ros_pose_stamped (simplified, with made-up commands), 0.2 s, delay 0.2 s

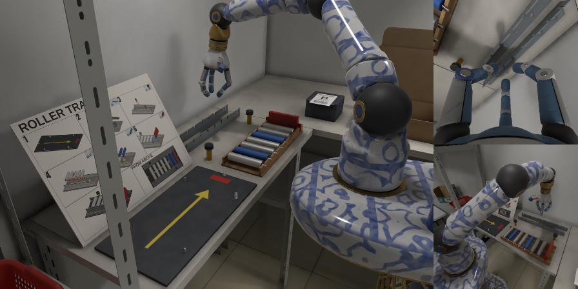R 545 -338 155, 14 -1 -99, 99 -4 14, 29, tips 0 -23 146, 19 11 146, -20 11 146. Base. Camera 186 778 562, 26 -85 -46, -96 -29 -2
pose: {position: {x: 0.5454, y: -0.3377, z: 0.1554}, orientation: {x: 0.721, y: 0.689, z: 0.046, w: 0.054}}
gripper: {position: 0.0292}
thumb: {thumb_x: 0.0000, thumb_y: -0.0228, thumb_z: 0.1464}
index: {index_x: 0.0195, index_y: 0.0113, index_z: 0.1464}
middle: {middle_x: -0.0195, middle_y: 0.0113, middle_z: 0.1464}
base: {forward: 0.0000, left: 0.0000, turn_left: 0.000}

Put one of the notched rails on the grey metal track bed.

pose: {position: {x: 0.5925, y: -0.3447, z: 0.1069}, orientation: {x: 0.783, y: 0.617, z: 0.048, w: 0.068}}
gripper: {position: 0.0294}
thumb: {thumb_x: 0.0000, thumb_y: -0.0225, thumb_z: 0.1469}
index: {index_x: 0.0192, index_y: 0.0111, index_z: 0.1463}
middle: {middle_x: -0.0192, middle_y: 0.0111, middle_z: 0.1463}
base: {forward: 0.0001, left: 0.0000, turn_left: 0.000}
